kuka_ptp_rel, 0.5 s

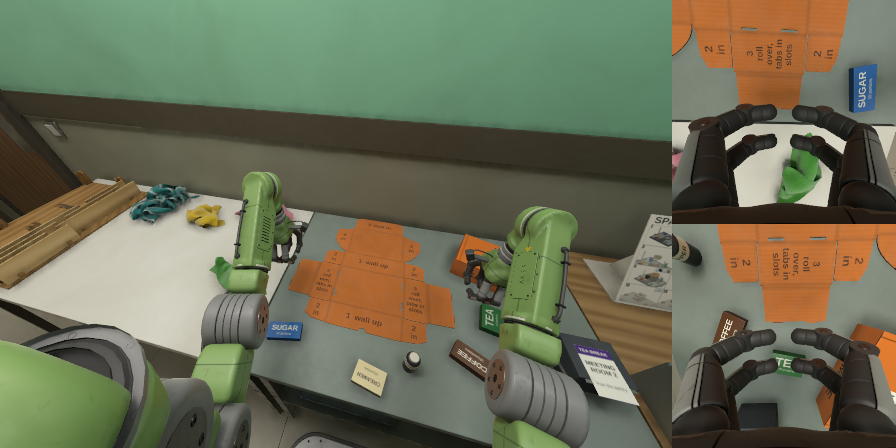R joints 14 6 77 33 115 165 96, 549 -267 147, 0 17 -99, 100 0 0, 14, tips 18 -15 130, 18 15 130, -18 15 130, -18 -15 130. L joints 14 6 78 33 116 165 96, 548 270 147, 0 -18 -98, -100 0 0, 14, tips 18 15 130, 18 -15 131, -18 -15 131, -18 15 131. Torso joints 677. Base. Head 14 42. Camera 118 22 711, 72 17 -67, 23 -97 0

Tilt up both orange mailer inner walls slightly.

R: PTP_REL {A1 0.05, A2 -0.16, A3 0.20, A4 -0.01, A5 -0.02, A6 0.04, A7 -0.07}
R: GRIP(14.1)
L: PTP_REL {A1 -0.01, A2 -0.19, A3 0.24, A4 -0.01, A5 -0.05, A6 0.05, A7 -0.04}
L: GRIP(13.8)
SET_base({forward 31.4, left 22.9, turn_left -1.45})
